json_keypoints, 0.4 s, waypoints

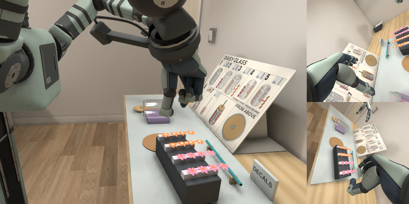R 435 -378 228, -1 0 -100, 67 74 0, 24, tips 13 14 90, 13 65 91, 5 37 63, -9 33 56. L 564 57 247, 11 -25 -96, -72 65 -25, 81, tips 13 10 103, 18 -89 104, 3 -89 105, -11 -90 102. Base. Camera 342 -687 356, 16 93 -32, 99 -16 3
{"right": {"points": [436.2, -378.1, 348.3, 420.6, -394.2, 228.3, 450.4, -361.4, 228.2], "thumb": [13.2, 14.0, 90.5], "index": [13.3, 64.8, 91.1], "middle": [4.7, 37.0, 62.6], "ring": [-8.6, 33.4, 55.8]}, "left": {"points": [551.4, 87.1, 362.9, 528.0, 90.0, 235.0, 600.4, 24.7, 259.8], "thumb": [12.6, 10.3, 103.3], "index": [17.7, -89.0, 104.3], "middle": [3.4, -89.5, 105.3], "ring": [-10.6, -90.1, 102.1]}, "base": [0.0, 0.0, 0.000]}

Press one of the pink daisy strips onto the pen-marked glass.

{"right": {"points": [466.1, -348.3, 302.1, 456.5, -366.6, 182.0, 474.1, -327.8, 182.2], "thumb": [13.1, 13.3, 90.6], "index": [13.2, 63.7, 90.4], "middle": [4.7, 37.1, 62.7]}, "left": {"points": [555.2, 123.3, 317.3, 541.3, 120.8, 188.0, 591.4, 41.0, 223.2]}, "base": [-0.2, -0.1, 0.000]}
